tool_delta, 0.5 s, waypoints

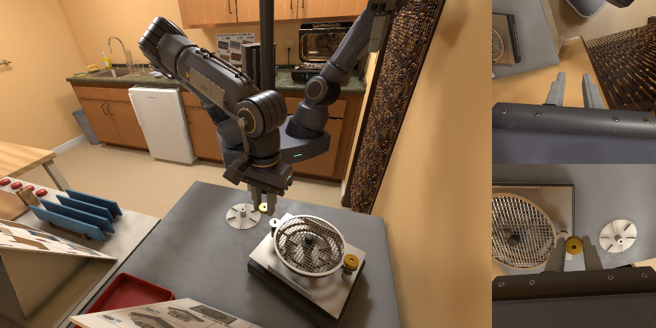R 19 370 370, 0 100 0, -83 0 56, 24. L 313 86 616, 0 100 0, 64 0 77, 24. Base. Camera 539, -3 56 83, 100 6 0

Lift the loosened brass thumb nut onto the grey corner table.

R518532518500500614476 L500500500 B500500500
